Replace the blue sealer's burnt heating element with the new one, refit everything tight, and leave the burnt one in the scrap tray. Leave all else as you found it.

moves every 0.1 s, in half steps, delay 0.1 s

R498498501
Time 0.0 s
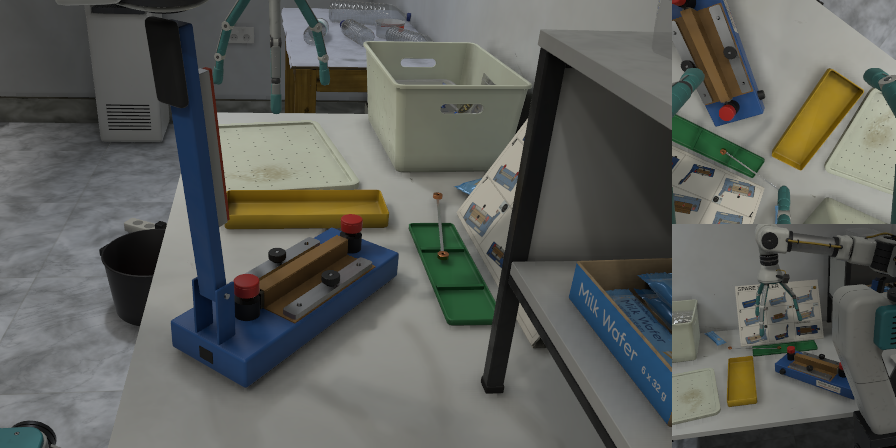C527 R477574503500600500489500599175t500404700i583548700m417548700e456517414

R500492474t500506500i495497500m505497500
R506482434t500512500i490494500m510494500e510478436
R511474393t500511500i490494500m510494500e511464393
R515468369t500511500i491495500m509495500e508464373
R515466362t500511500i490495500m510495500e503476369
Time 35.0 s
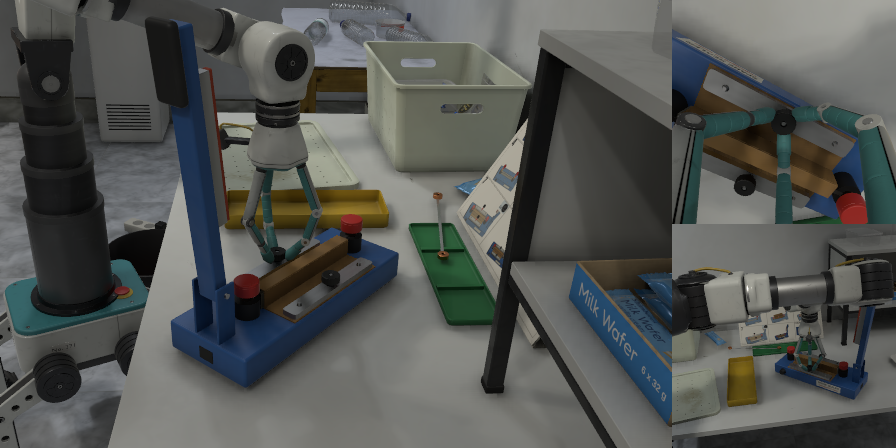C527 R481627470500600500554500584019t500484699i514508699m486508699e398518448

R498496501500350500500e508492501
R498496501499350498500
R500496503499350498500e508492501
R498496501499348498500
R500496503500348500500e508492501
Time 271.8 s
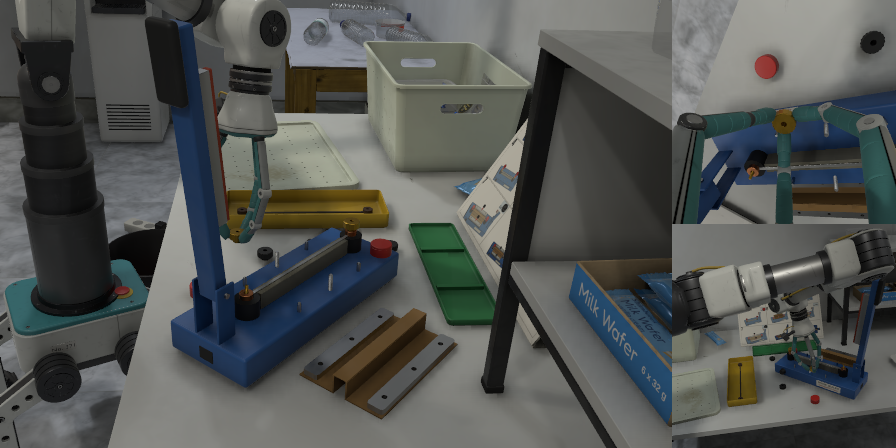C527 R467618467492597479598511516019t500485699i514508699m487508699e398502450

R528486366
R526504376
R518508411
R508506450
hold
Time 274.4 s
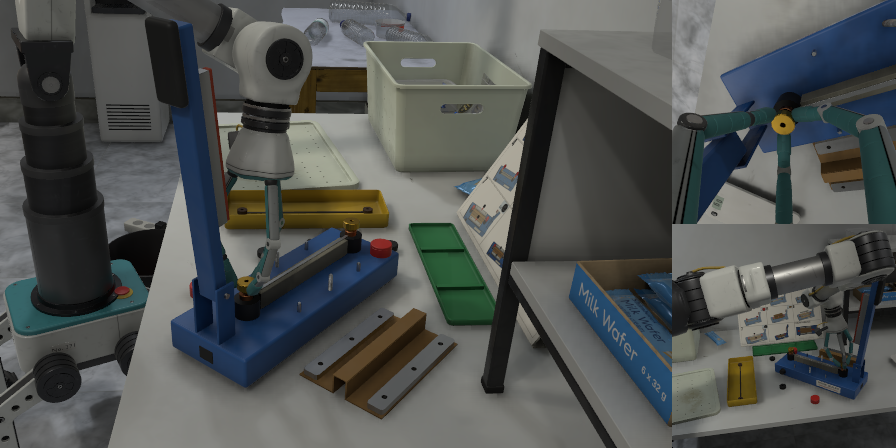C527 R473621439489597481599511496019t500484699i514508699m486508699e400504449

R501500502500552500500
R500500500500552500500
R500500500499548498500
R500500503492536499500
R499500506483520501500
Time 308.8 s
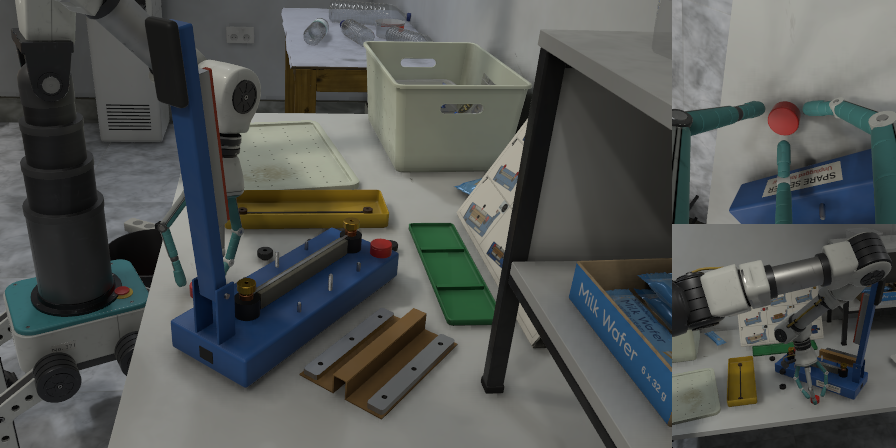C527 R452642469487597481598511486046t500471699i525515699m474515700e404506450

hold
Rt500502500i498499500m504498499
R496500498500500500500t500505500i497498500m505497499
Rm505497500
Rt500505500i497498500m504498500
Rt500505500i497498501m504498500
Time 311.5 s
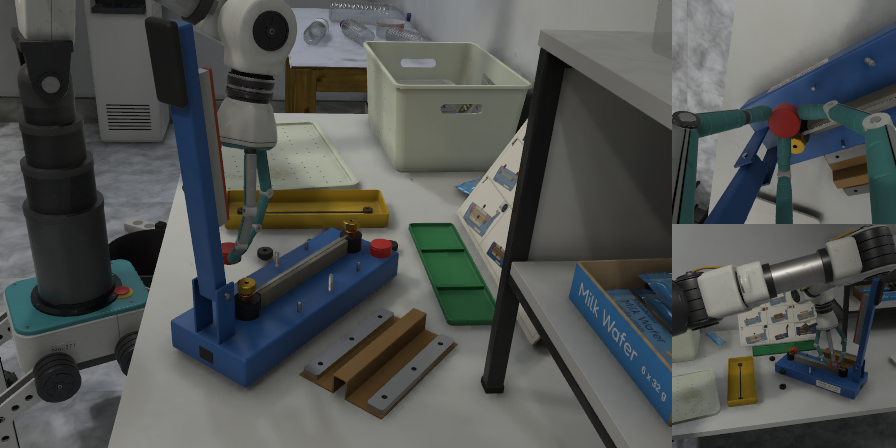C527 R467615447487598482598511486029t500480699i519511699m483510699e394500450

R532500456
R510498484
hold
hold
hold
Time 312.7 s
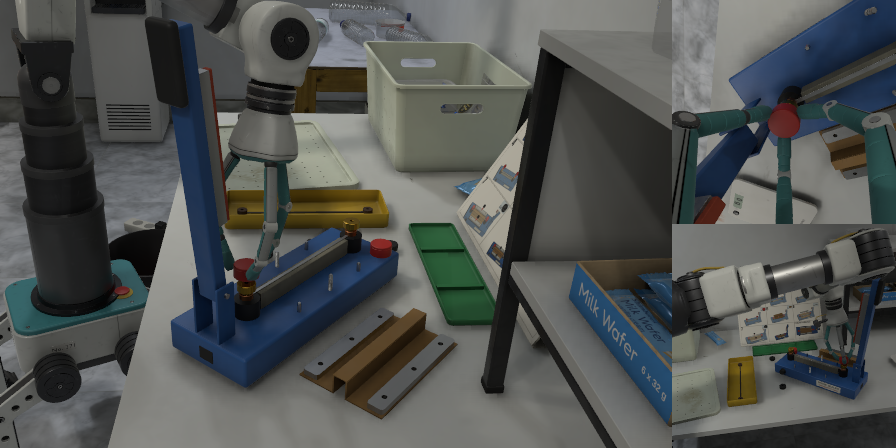C527 R473615439487597482599511486029t500479699i519511699m483510699e399502450

R497512500501500502500
R497518500
R498520501
R498520501
R498518501
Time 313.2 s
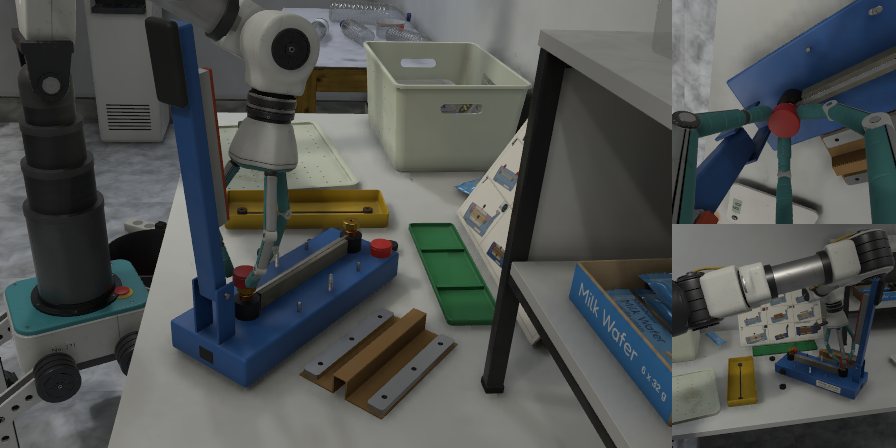C527 R472618439486597482598512487029t500479699i519511699m483510699e400503450

R497516500
R498510501
R498504501
hold
hold
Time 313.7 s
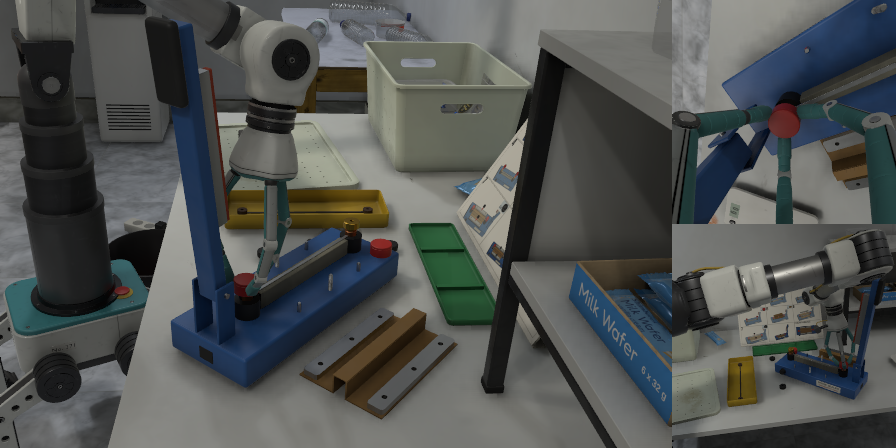C527 R472621439486597482598511487029t500480699i519511699m483511699e401503450

R498504501t500520494i472484488m526484489
R498508501t500533487i457475477m542475477
R497514500t500537484i453473472m547472472
R497518500t500537484i454473473
R497520500
R497524500i455473475m548473473
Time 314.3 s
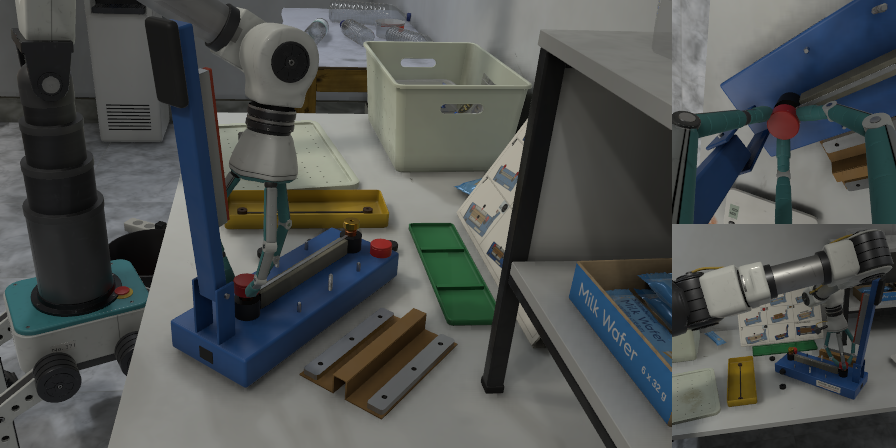C527 R472622439487597482598511487026t500481698i517510697m483509698e402504450

hold
Rt500538483
R494510499
R496502498
R496496498
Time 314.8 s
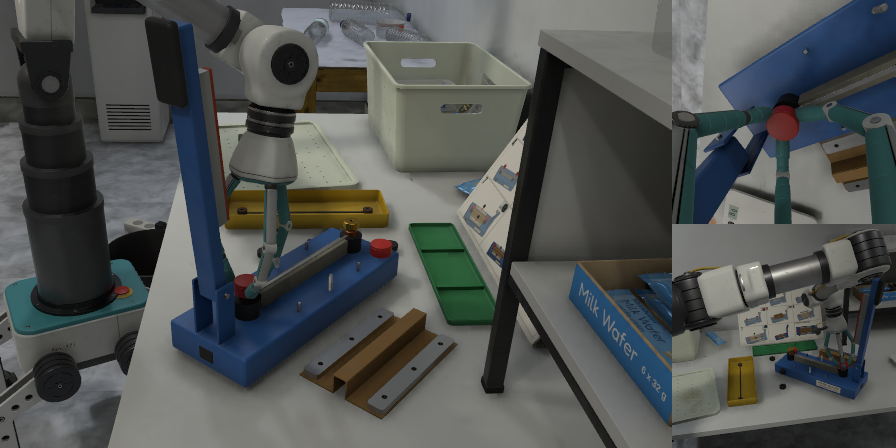C527 R473622439487597482599511487026t500481697i516510697m482509698e403504450

R496492498
R497490500
R497490500
hold
hold
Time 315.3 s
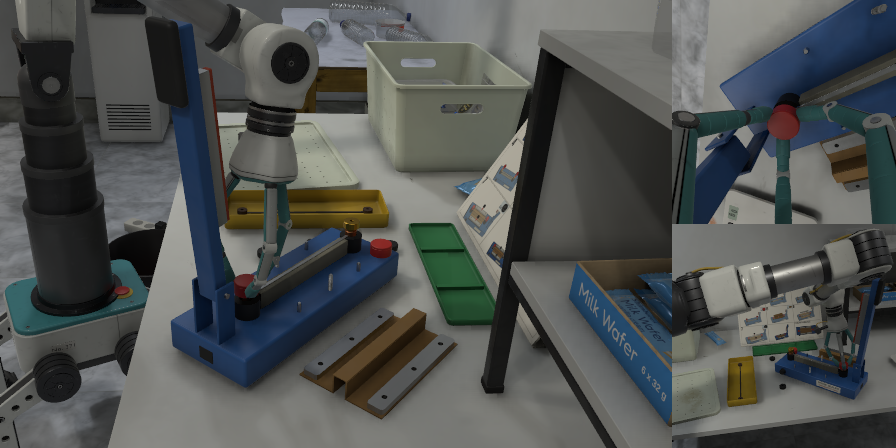C527 R473622439487598483598511487026t500481697i516511697m482509699e402503450

Rt500529489i465479484m537479482
Rt500510497i487492496m513492496
Rt500499500i500500501m499500500
Rt500499500i501500500m499500500
Rt500499499i500500499m499500499
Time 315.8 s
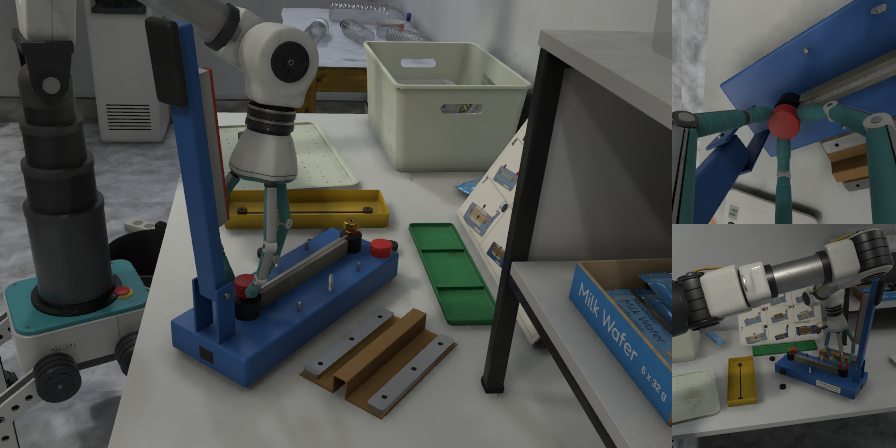C527 R472622439487598483598511487029t500479698i518511698m482510699e402503450

Rt500499500i500500499m499501500
Rt500495500i502502499m495503499
Rt500494501i504502500m494504500
Rt500495501i505502501m496503500
Ri503501502
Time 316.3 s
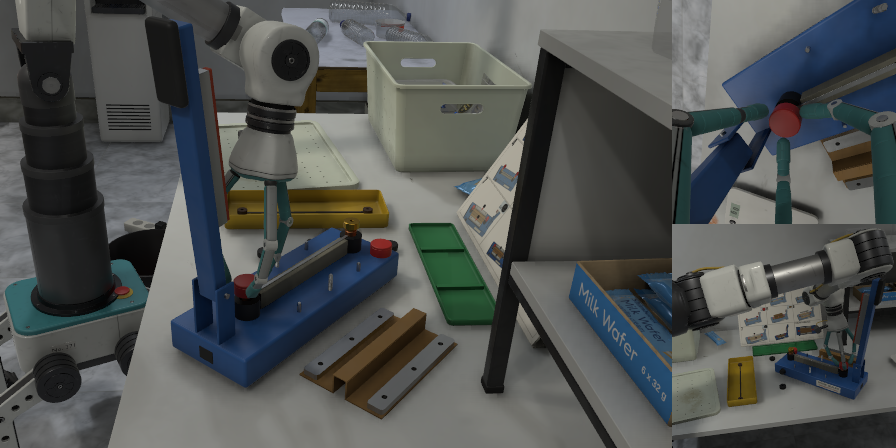C527 R472621439486597482598511486040t500474698i522514698m476513699e402503450

R500496503t500499501
R502482509t500499501
R508468517e502506499
R520460528e507506499
R530462537e520514499
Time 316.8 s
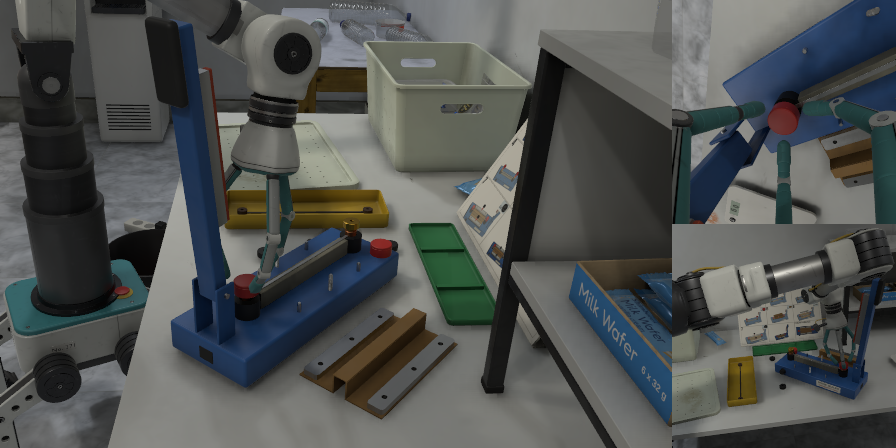C527 R473619440486597482598511487045t500471700i525515700m475514699e401503450

R545474546500508497500
R553486553499516496500
R558492556501528492500
R561496559501538489500
R561498559503546487500
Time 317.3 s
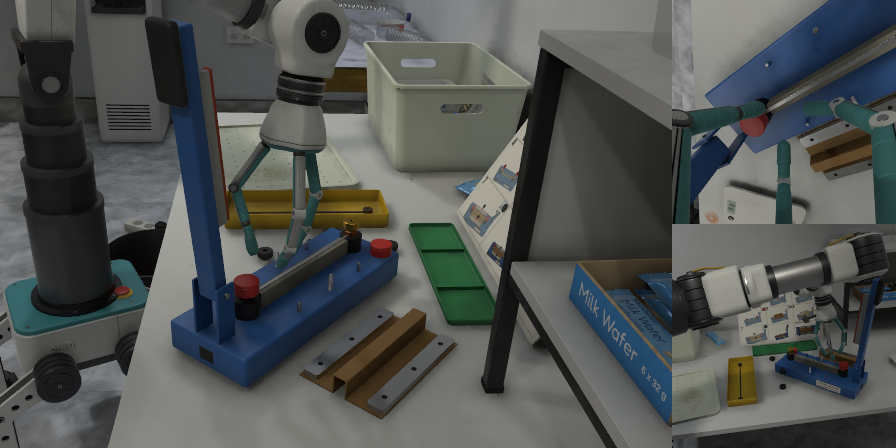C527 R483615449487598483597509478045t500471700i525515700m475514699e406505450

R561498559503550487500
R562498561503552487500
R562498561503552487500e552530510
R561498559503550487500e553532511
R561498559503550487500
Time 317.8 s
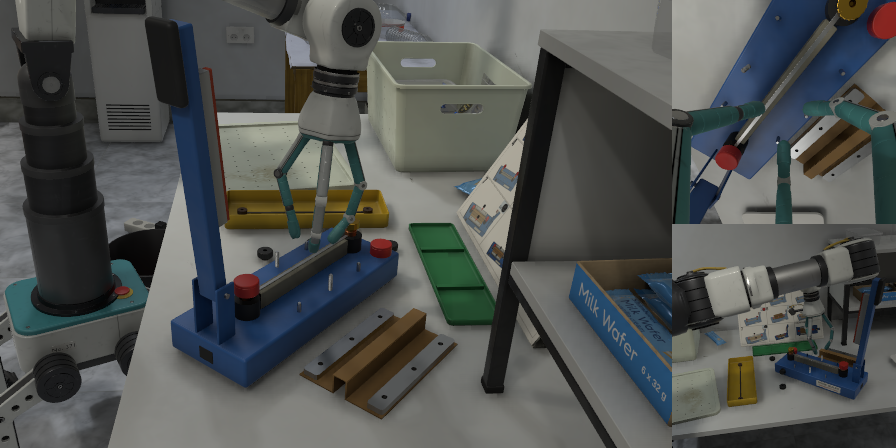C527 R495615461491599489584502446045t500471700i525515700m475514699e416509451

R561498559504550489500
R561498559504552489500
R561498559507552489500
R561500559505552491500
R559500558505550491500
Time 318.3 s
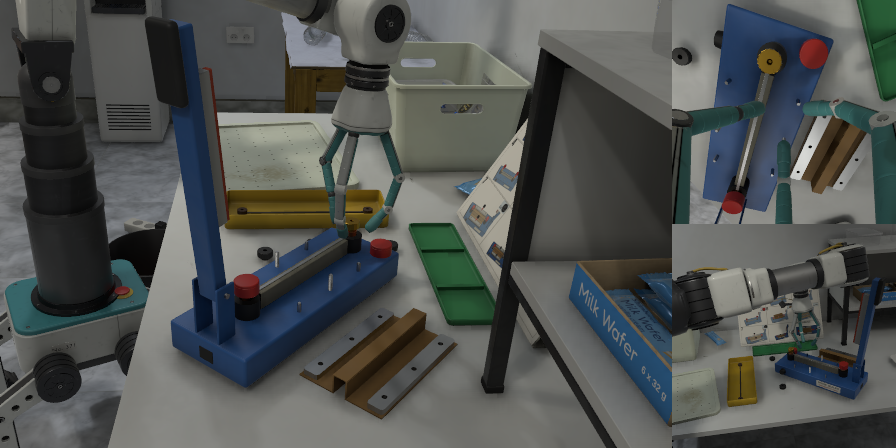C527 R508615472495600494561498421045t500471700i525515700m475514699e425514454

R559504558505550491500
R550520549507550492500
R536534538507548492500
R520532522505536493500
hold
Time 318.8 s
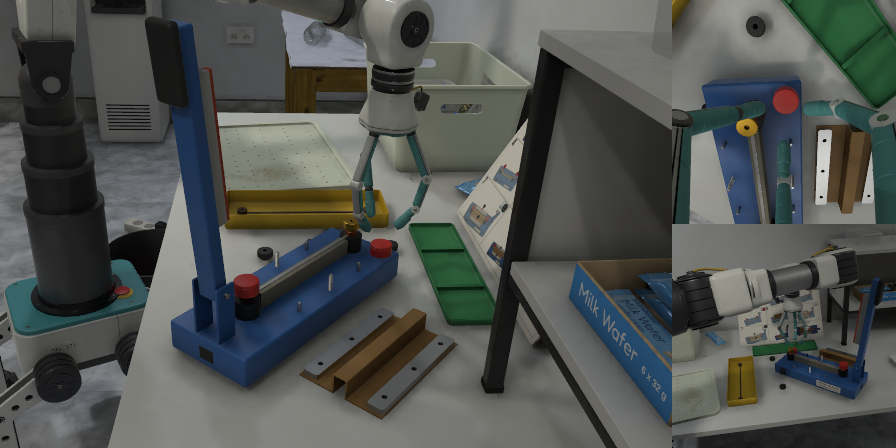C527 R519619482498600499531500405045t500471700i525515700m475514699e434518458

hold
hold
hold
hold
R497520500
R497542500500502500500
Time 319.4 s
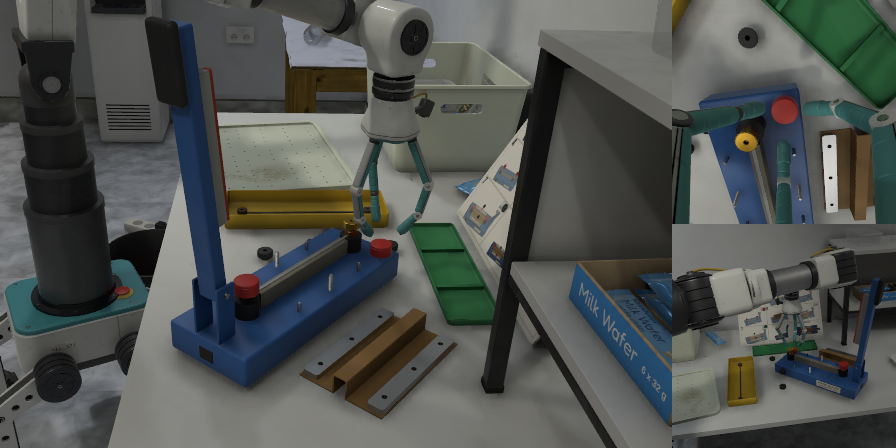C527 R520621483500600500525500403045t500471700i525515700m475514699e435518458

R497556500
R498550501
R498532501500500500500
hold
hold
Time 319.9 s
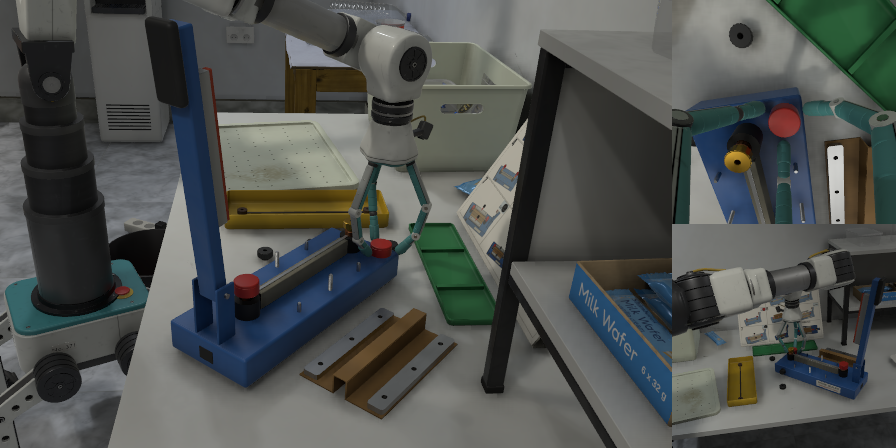C527 R520630483500600500525500403045t500471700i525515700m475514699e438520459

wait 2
Rt500503500i498498500m501499501
Rt500505500i496497500m503498501
Rt500505500i496497500m504498500
Rt500505500i496498500m505497500
Rt500505500i495498500m505497500
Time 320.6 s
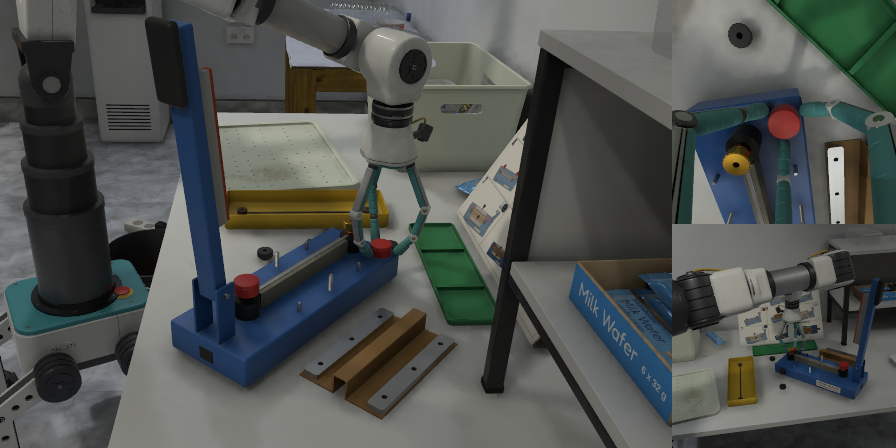C527 R520630483500600500525500403037t500475700i522512700m478513700e438520459

Rt500505500i496498500m504498500
Rt500501500i499500500m501500500
Rt500505498i494496498m507496498
Rt500509497i488492496m513493496
Rt500513496i483490494m517490494
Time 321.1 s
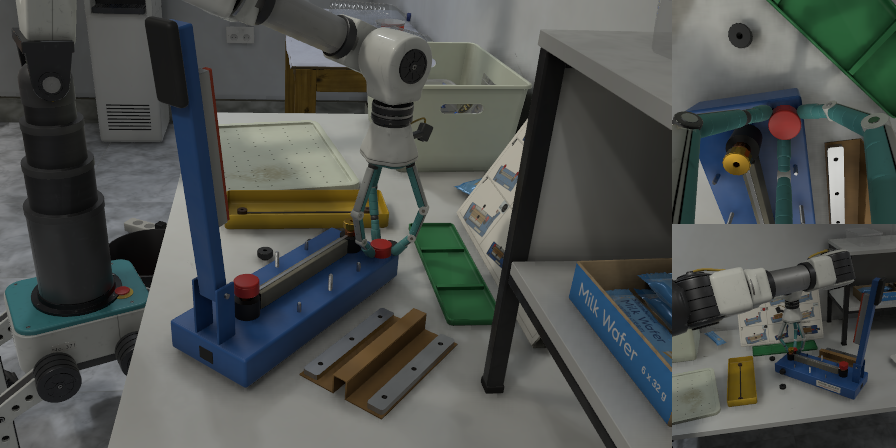C527 R520630483500600500525500403029t500480699i519511700m481511700e438520459

hold
hold
R497480503500484500500
R497462503500470500500
R496446501500458500500
R494440502500454500500
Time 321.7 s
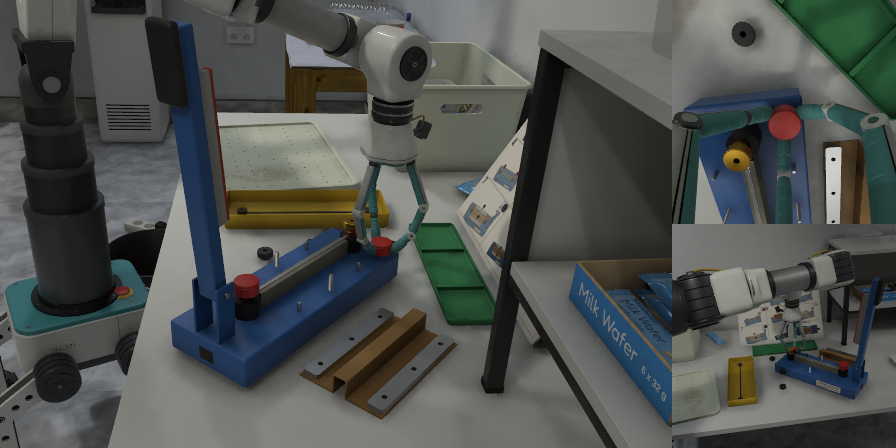C527 R520629483499600500531500405028t500481699i518511699m482511700e438520459

R488436502500452500500
R482436507500450500500
R469446510500450500500e470492485
R453460512500450500500e463490483
R441482517500452500500e461490483
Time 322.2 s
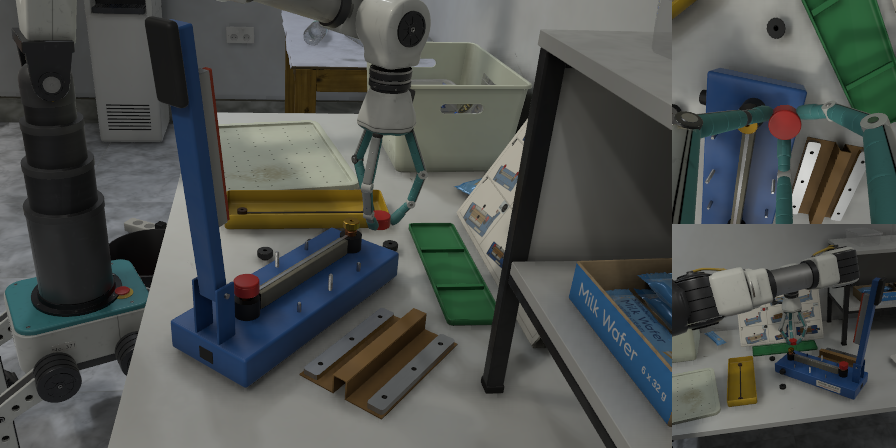C527 R518617484500600500559500420028t500481699i518511699m482511700e433517457

R437496517501454502500e465490485
R450504515501466502500
hold
hold
hold
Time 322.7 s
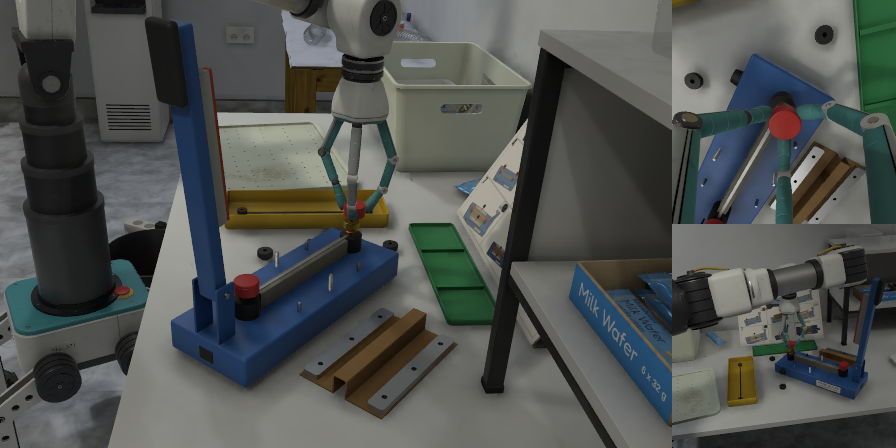C527 R509616486500600500579500439028t500481699i518511699m482511700e426515454

hold
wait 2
R497504500499500498500
R497510500
R496516501
R496518501
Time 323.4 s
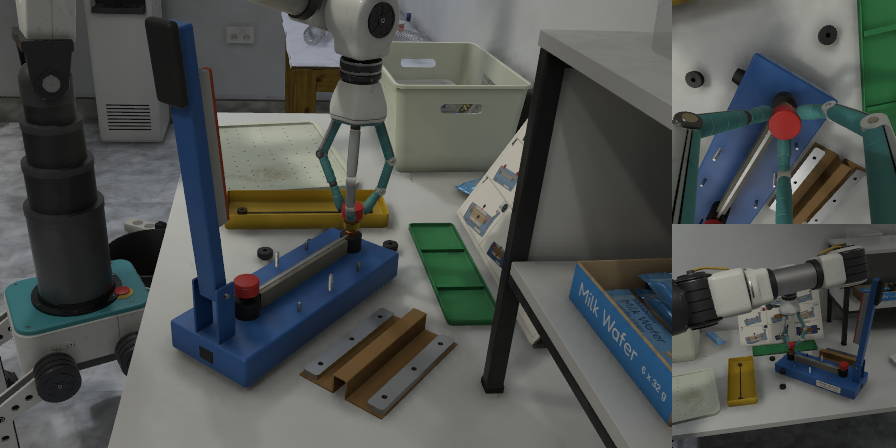C527 R508617486500600500580500439028t500481699i518511699m482511700e426515454

R496518501
R497518500
R498514501
R498510501
hold
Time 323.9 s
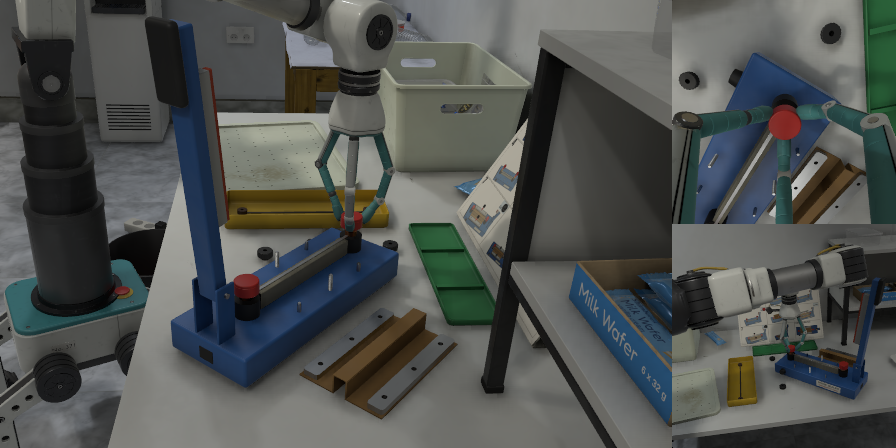C527 R508621486500600500580500439028t500481699i518511699m482511700e427515454

hold
Rt500511497i483492494m515490494
hold
hold
R497502500t500521493i472484488m528484488
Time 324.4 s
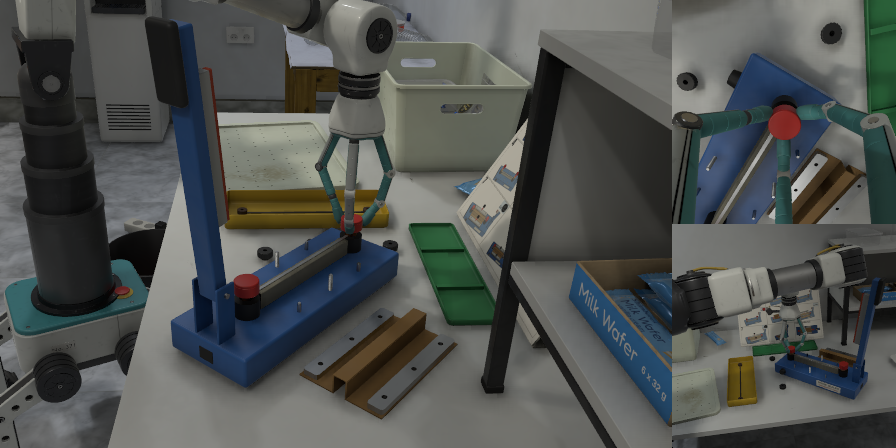C527 R508622486500600500580500439028t500480699i518511699m482510699e427516454

R497508500t500534485i457475476m543475476
R497512500t500539483i452472472m548472472
R497516500t500538483m548472472
R497520500
R497524500
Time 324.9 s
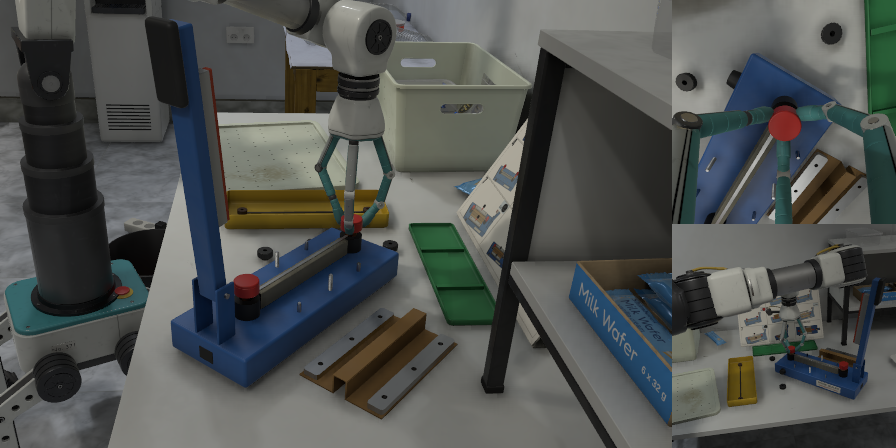C527 R508622486500600500580499439026t500482698i517511698m483510699e428516455

R497524500
R497520500
R497512500
R497502500
R497496500
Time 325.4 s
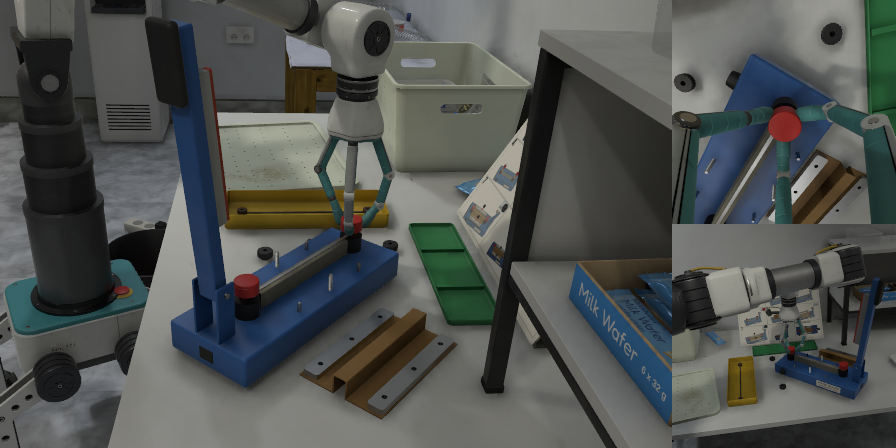C527 R508623486501600499580499439026t500482698i516511698m483510698e428516455

R497492500
R497492500
R497492500
hold
hold
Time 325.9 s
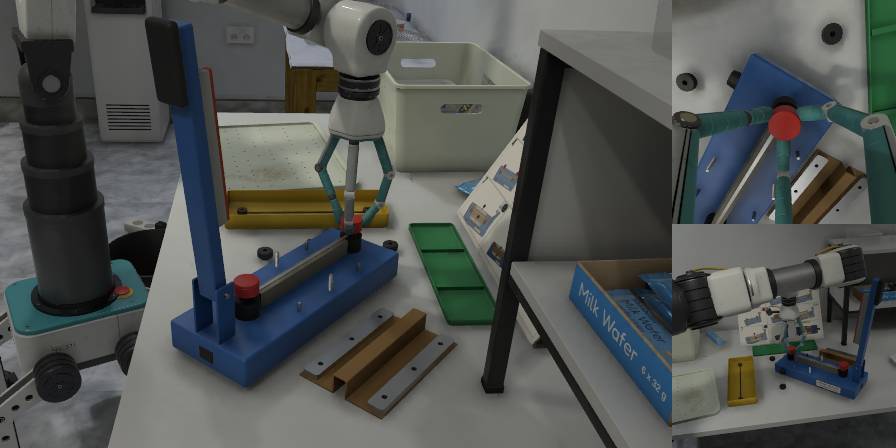C527 R508622486500600500580500439026t500482698i517511698m483509699e428516455

Rt500520493i475485489m526485489
Rt500499500i500500501m500500501
Ri501500500m499500500
Rt500499500i501501500m499501500
Rt500499499i500501499m499501499
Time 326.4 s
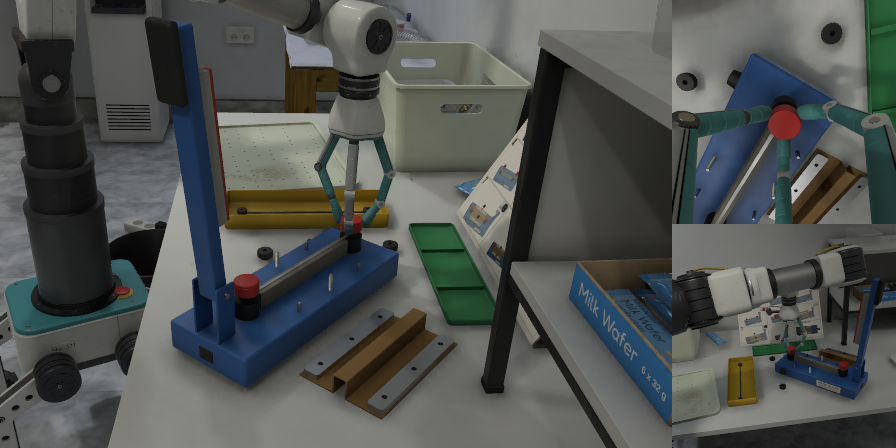C527 R508622486500600500580500439030t500479698i519512700m481510700e427515455

Rt500498500i501501500m498501500
R498496501t500493501i505503500m494503500
Ri505502500
hold
Rt500498500m499501500
R497486500i501500500
